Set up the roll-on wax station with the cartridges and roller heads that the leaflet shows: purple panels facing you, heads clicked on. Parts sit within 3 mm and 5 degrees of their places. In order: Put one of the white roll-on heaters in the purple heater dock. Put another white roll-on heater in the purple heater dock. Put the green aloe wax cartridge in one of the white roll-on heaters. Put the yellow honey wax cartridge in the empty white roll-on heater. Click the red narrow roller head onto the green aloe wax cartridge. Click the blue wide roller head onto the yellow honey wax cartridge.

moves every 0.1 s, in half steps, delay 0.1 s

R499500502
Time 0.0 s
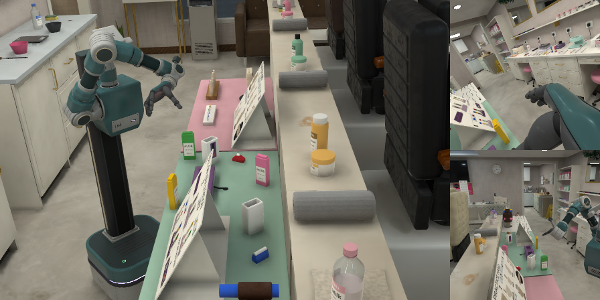C527 R433685704534548419412488455096t515488623i521606624m504606625r487607622l472604602e379628721

R499496502
R499490502e500490500
R499478502e500478500
R499468502e503468499
R499458502e501460498
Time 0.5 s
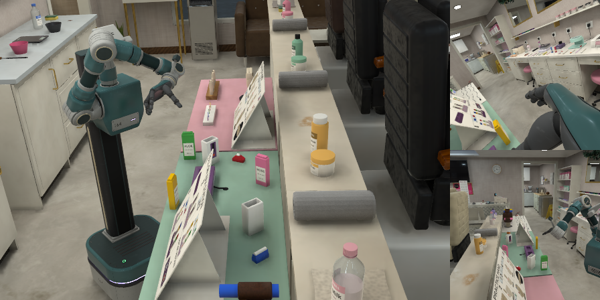C527 R433682704534548419412488455096t515488623i521606624m504606625r487607622l472604602e379624721

R499450502e498454499
R498442504e496452500
R498446504e496454500
R499452502e498456499
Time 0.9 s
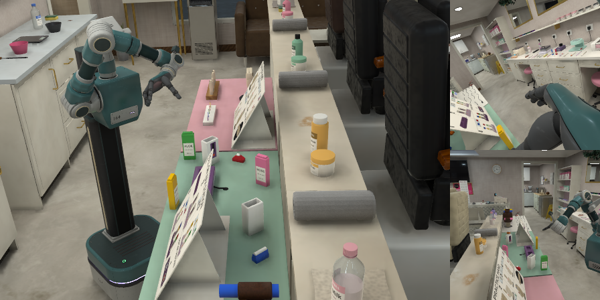C527 R433671704534548419412488455096t515488623i521606624m504606625r487607622l472604602e378615721

R499458502e501458498
R499460502e503458499
R499458502e502456501
R499454502e500456500
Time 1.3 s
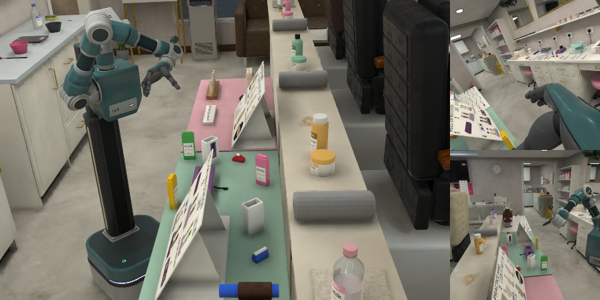C527 R433664704534548420412488455096t515488623i521606624m504606625r487607622l472604602e378608721

R499454502e500456500
R499458502e503458499
R499458502e503456499
R498454504e503456499
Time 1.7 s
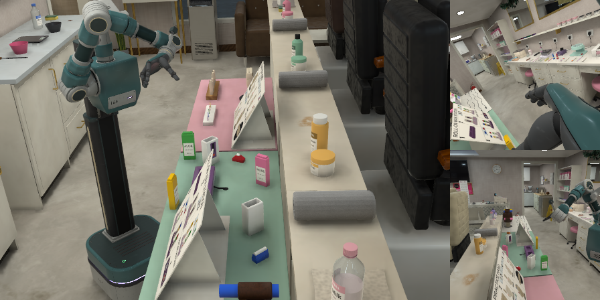C527 R433655704534548419412488455096t515488623i521606624m504606625r487607622l472604602e378599721

R498452504e500454500
R499454502e500456500
R499456502e500458500
R499458502e503458499
